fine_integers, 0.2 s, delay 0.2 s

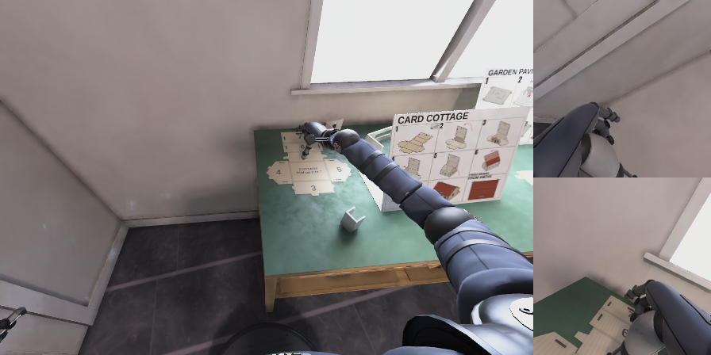R 721 -251 76, 38 29 -88, 92 1 39, 69, tips 15 -11 123, 15 103 125, 6 43 75, -10 40 66, -21 39 60. L 301 488 108, 91 -41 7, -42 -89 18, 69, tips 15 11 123, 15 -103 125, 6 -43 75, -10 -40 66, -21 -39 60. Base. Head -10 49. Camera 127 -14 589, 65 -12 -75, -18 -98 0
72106,-25084,7593,20294,21679,7350,6922,1515,-1121,12333,1508,10253,12451,614,4349,7464,-979,3965,6616,-2137,3892,5998,30146,48846,10758,18701,-2255,19371,6919,1516,1123,12332,1510,-10253,12452,612,-4339,7463,-981,-4003,6608,-2141,-3903,5989,0,0,0,-1772,8499

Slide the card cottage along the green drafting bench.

72112,-25111,7160,20297,21682,7353,3903,1527,810,11834,1614,7744,10769,618,4388,7480,-980,3968,6595,-2050,3836,5964,34470,43240,11420,18099,-3133,17902,3900,1528,-808,11834,1617,-7743,10769,616,-4378,7478,-983,-4008,6590,-2148,-3936,6029,9,0,-4,-1766,8500
